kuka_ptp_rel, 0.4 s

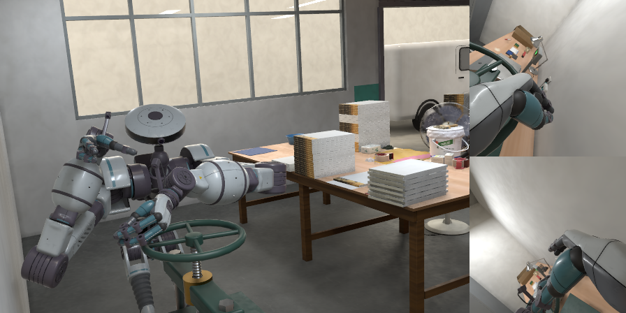R joints 96 37 -7 143 22 -114 108, 617 -273 1370, 88 43 -20, 46 -88 14, 119, tips 21 -14 152, 30 130 154, 6 130 155. L joints 127 13 -81 85 53 -39 128, 861 -320 1197, 7 -94 -32, -98 -12 16, 0, tips 21 -50 153, 30 -65 155, 6 -62 154. Torso joints 350. Camera 2038 -534 1596, -89 41 -19, 43 90 -7

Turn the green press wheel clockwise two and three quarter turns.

R: PTP_REL {A1 -0.41, A2 0.07, A3 0.15, A4 0.00, A5 -0.03, A6 0.27, A7 -0.02}
L: PTP_REL {A1 -6.39, A2 9.10, A3 4.25, A4 18.78, A5 -19.11, A6 -8.64, A7 16.09}
SET_torso({t1 1.0})
